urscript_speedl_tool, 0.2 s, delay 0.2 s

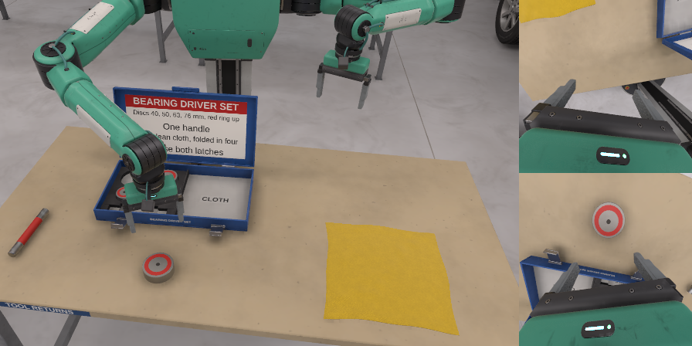R -225 766 713, 0 100 1, -94 0 -34, 105. L 242 592 1027, 0 100 -1, -89 0 46, 110. Base. Camera 876, 2 65 76, 100 -3 0

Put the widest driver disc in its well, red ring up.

speedl(in_tool([0.058, 0.022, 0.049, 0.00, -0.01, -0.10]), a=5) # right
rq_move(12) # right
speedl(in_tool([-0.001, -0.002, 0.001, 0.00, 0.00, 0.00]), a=5) # left
rq_move(0) # left
set_base([0.000, 0.000, 0.00])
